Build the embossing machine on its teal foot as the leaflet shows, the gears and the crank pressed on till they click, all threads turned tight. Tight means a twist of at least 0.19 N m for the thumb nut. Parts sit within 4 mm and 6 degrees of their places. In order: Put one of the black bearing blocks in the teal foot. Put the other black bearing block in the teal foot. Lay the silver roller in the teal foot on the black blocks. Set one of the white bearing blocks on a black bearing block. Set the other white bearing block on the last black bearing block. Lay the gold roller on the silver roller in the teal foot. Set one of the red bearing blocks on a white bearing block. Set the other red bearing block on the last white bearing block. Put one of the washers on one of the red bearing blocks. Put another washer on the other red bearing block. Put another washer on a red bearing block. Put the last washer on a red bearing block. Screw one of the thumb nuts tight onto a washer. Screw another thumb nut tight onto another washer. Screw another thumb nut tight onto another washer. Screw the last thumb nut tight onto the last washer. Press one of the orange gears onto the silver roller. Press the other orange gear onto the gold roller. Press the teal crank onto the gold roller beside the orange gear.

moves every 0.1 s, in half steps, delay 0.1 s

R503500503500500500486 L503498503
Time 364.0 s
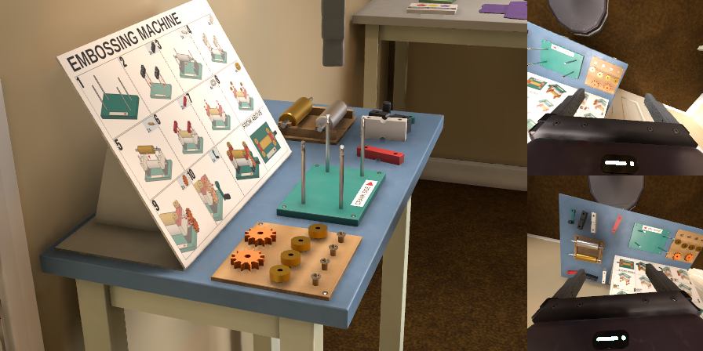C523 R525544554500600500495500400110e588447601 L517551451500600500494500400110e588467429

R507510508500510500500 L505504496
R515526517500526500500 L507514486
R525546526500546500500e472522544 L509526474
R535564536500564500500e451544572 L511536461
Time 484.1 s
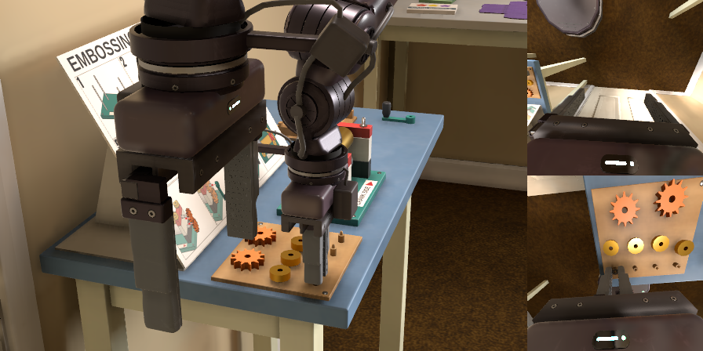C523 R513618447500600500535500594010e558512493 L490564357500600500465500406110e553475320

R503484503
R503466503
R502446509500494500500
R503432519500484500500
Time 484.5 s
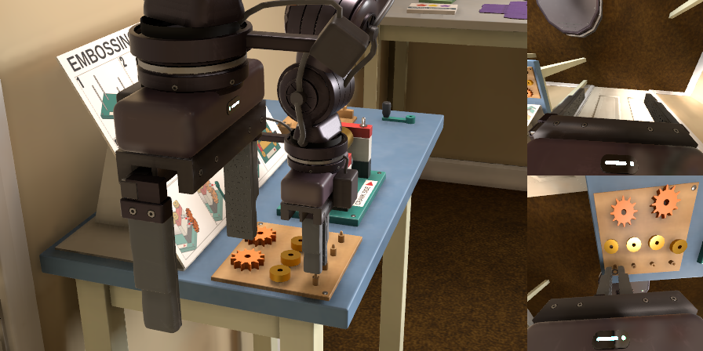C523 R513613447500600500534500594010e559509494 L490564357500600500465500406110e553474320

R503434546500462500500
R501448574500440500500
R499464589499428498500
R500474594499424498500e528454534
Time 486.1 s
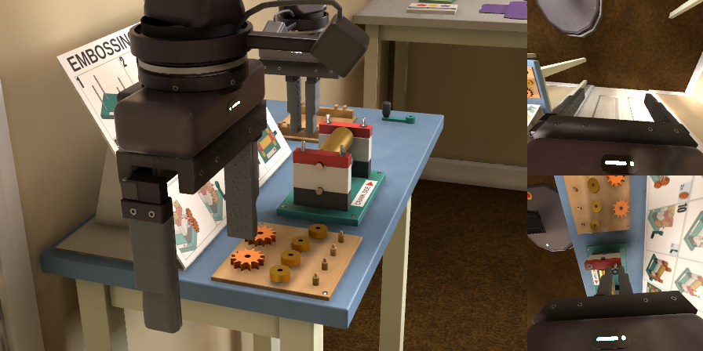C523 R512591501501600500406501534010e577492523 L490564356500600500465500406110e553475320

R503500500
R503510500498500501500
R503518500
R501518502
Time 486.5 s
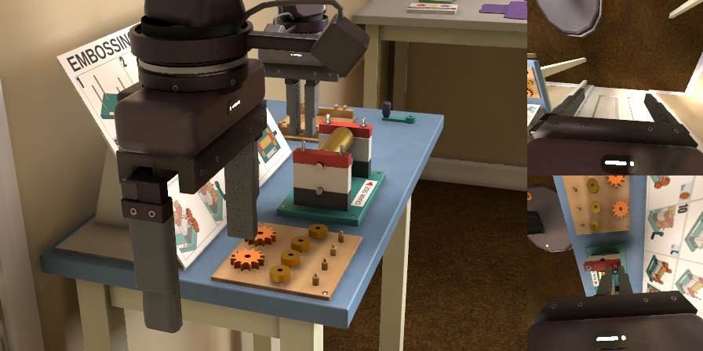C523 R511593501500600500406501534010e577493523 L490564356500600500465500406110e553475320

R501512502
R503510500
R503508500
R503512500
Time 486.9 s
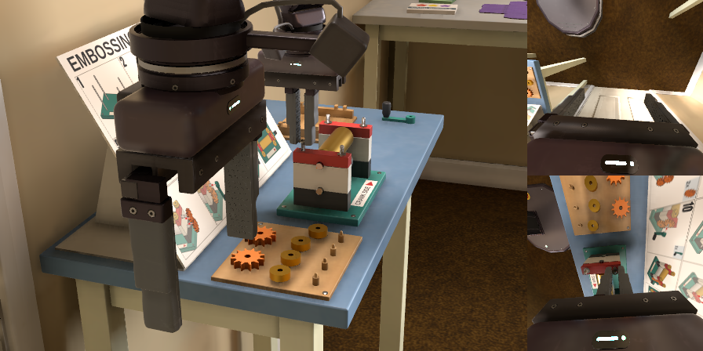C523 R511596501500600500406501535010e576494523 L490564356500600500465500406110e553475320

R501514502
R504510502
hold
R503498500501500502500
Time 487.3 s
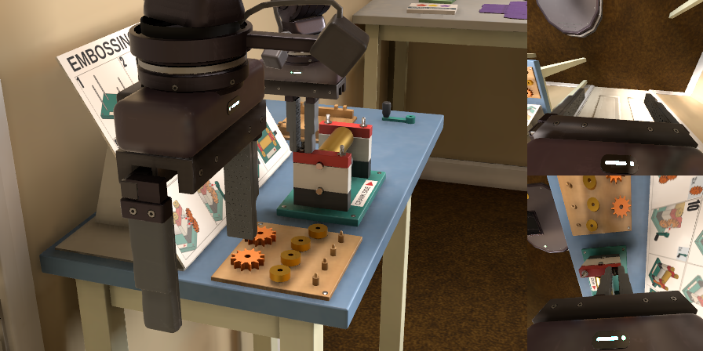C523 R511598501500600500406500535010e576496523 L490564357500600500465500406110e553475320

hold
hold
R504498502500500500511
hold
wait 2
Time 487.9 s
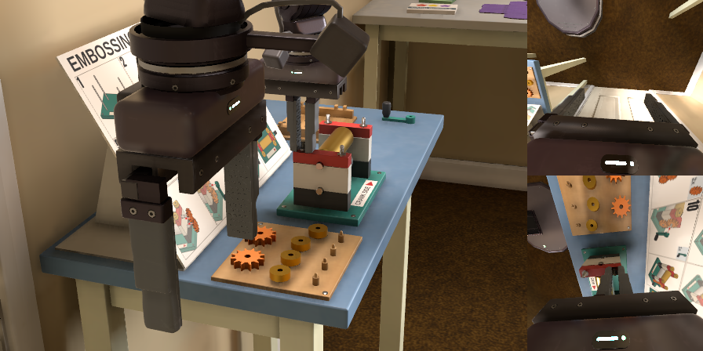C523 R511598501500600500406500535010e576496523 L490564357500600500465500406110e553475320

hold
R501500502
hold
hold
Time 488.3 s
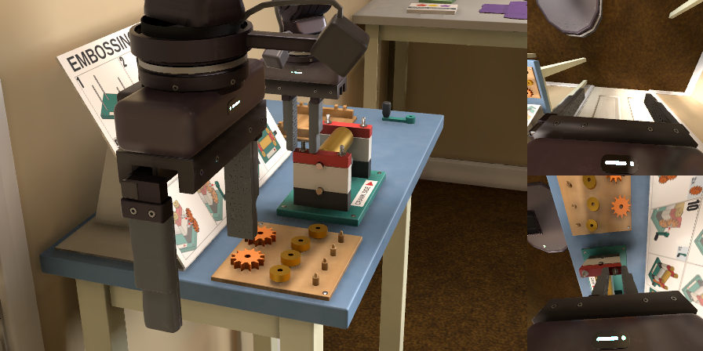C523 R511598501500600500406500535021e576496523 L490564357500600500465500406110e553475320

hold
R503478500
R504458499500498500513
R505456488500492500500
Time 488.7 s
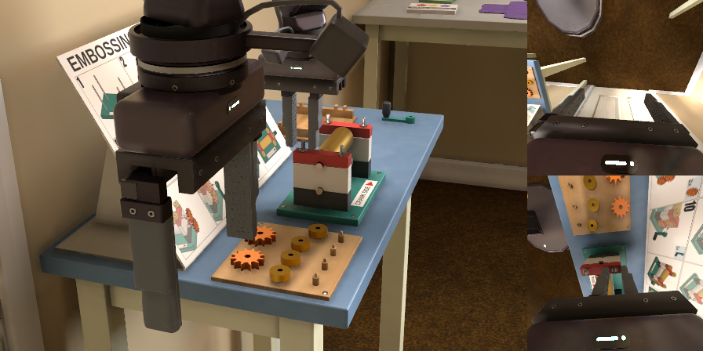C523 R511595501500600500406500534021e576495523 L490564357500600500465500406110e553475320

R507470475500482500500
R510504462500472500500
R512538453500466500500
R513556448500464500500
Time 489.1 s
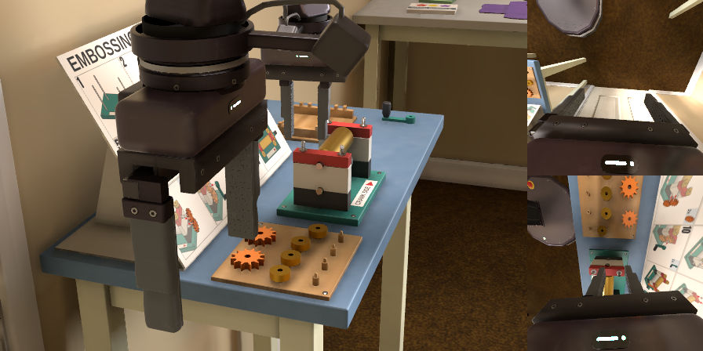C523 R513593494500600500402500519034e576491521 L490564356500600500465500406110e553475320

R510556448498462501500
R510554448497462500500
R510550451500466500500
R510538462500472500500
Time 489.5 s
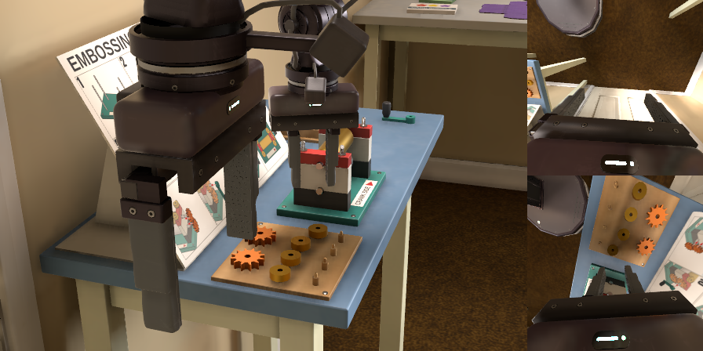C523 R514605482500600500401500490034e571496516 L490564357500600500465500406110e553475320

R509526474500480500500
R505512488
R503504497498498501500
hold
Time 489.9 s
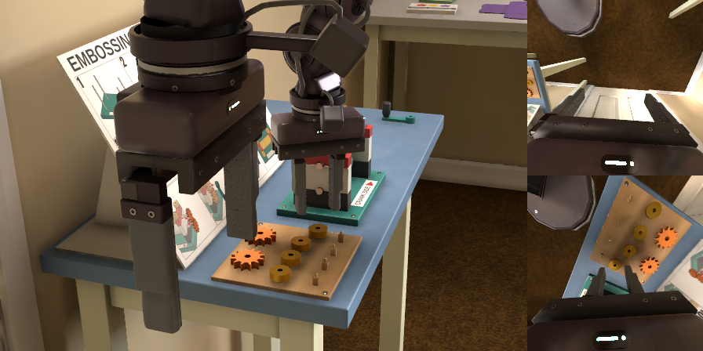C523 R515610477500600500402500478034e568499512 L490564356500600500465500406110e553475320

R504498502
R504500502
R504516502
R504534502
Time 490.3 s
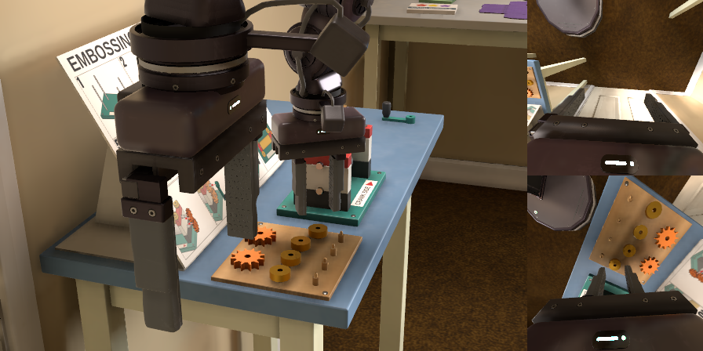C523 R515611477500600500402500478034e568499513 L490564357500600500465500406110e553475320

R501538502
R501532502
R503518500
hold
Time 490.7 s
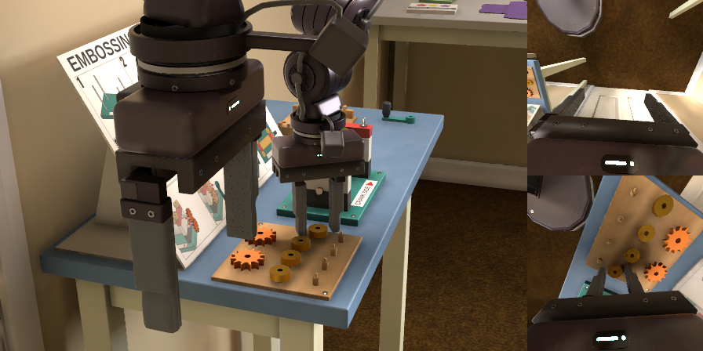C523 R515619477500600500402500478034e566504512 L490564357500600500465500406110e553475320

R501498502
R503498503500500500482
hold
hold
hold
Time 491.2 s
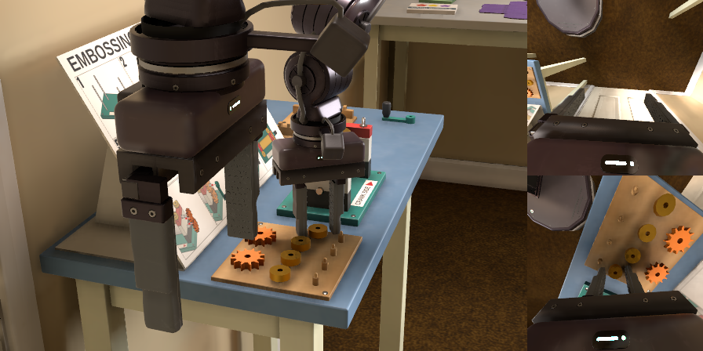C523 R515619477500600500402500478029e566505512 L490564357500600500465500406110e553475320

hold
hold
hold
R503498500500500500490
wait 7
R503486500
R503472500
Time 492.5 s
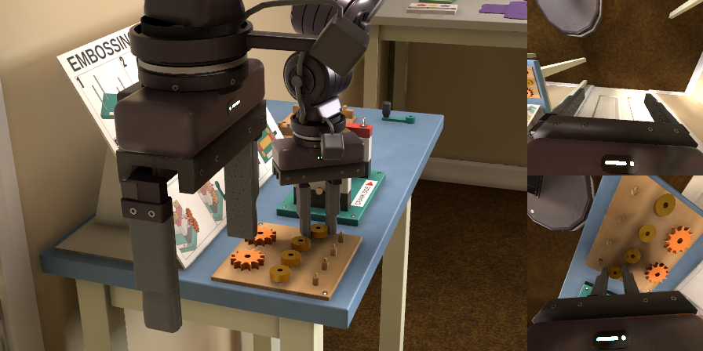C523 R515619477500600500402500478024e566505512 L490564357500600500465500406110e553475320

R504454505
R508440512500502500500
R514430528500508500500
R524428543500512500500
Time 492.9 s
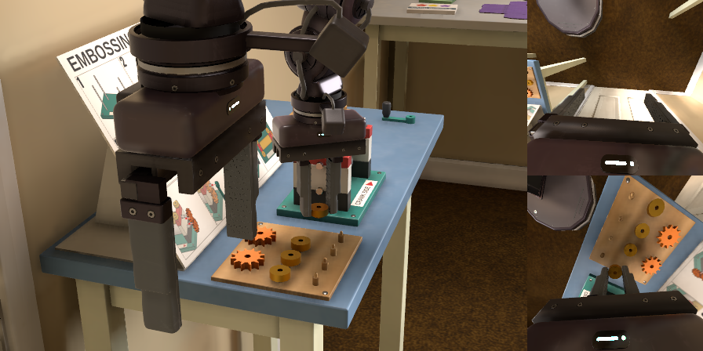C523 R516610478500600500402500479024e569499514 L490564356500600500465500406110e553475320

R529430551500514500500e543454537
R529432554500516500500
R527442548500514500500
R523452541500512500500
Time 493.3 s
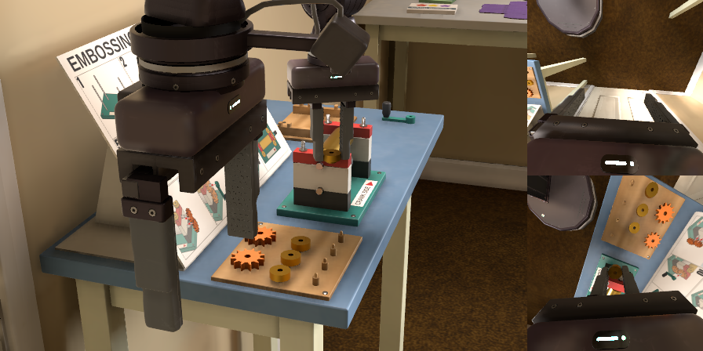C523 R521594489500600500401500489024e579489523 L490564357500600500465500406110e553475320

R518466529502508499500
R512476519500504500500
R506488510500502500500
hold
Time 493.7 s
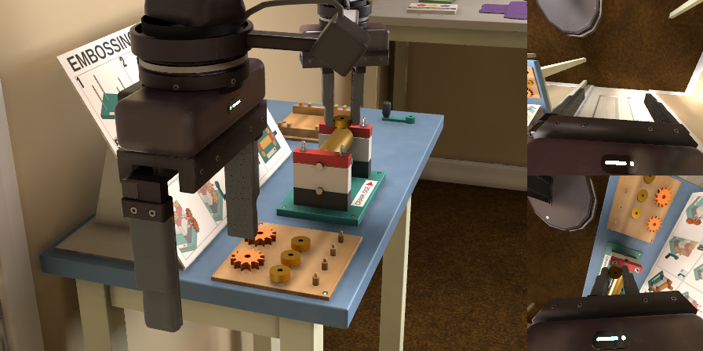C523 R525586495500600500400500495024e585485527 L490564357500600500465500406110e553475320

hold
hold
hold
R503500500
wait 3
R503516500
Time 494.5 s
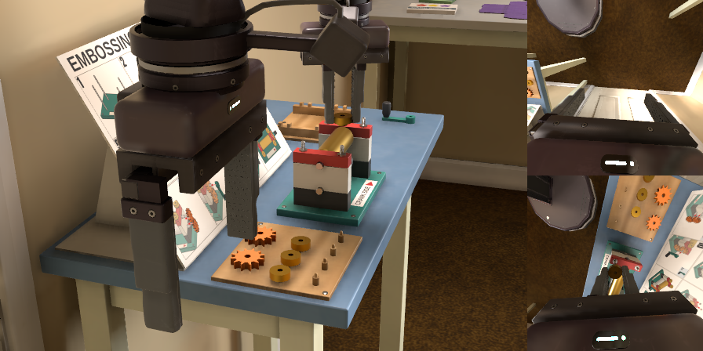C523 R525586496500600500400500496024e586485527 L490564357500600500465500406110e553475320

R503532500
R503534503
R503526503e489524502
R503518500e493522504
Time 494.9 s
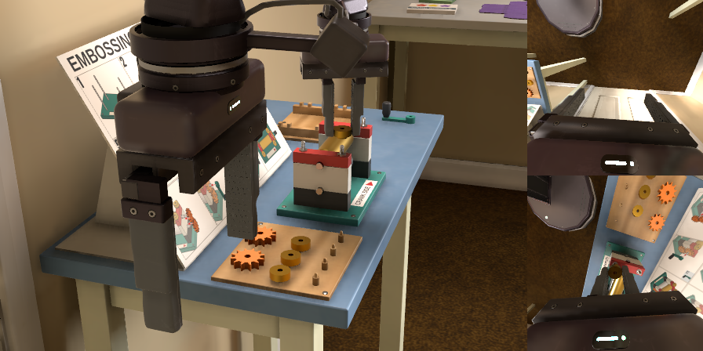C523 R525592496500600500400500496024e584487527 L490564357500600500465500406110e553475320

R503512500e494518502
Re496512501
hold
hold
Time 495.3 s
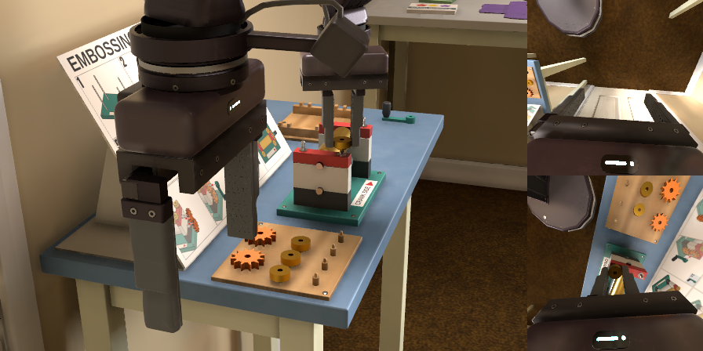C523 R525595496500600500400500496024e583491529 L490564357500600500465500406110e553475320

R504504502
R504508502500508500500
R503506500500544500500
R503502500500582500500
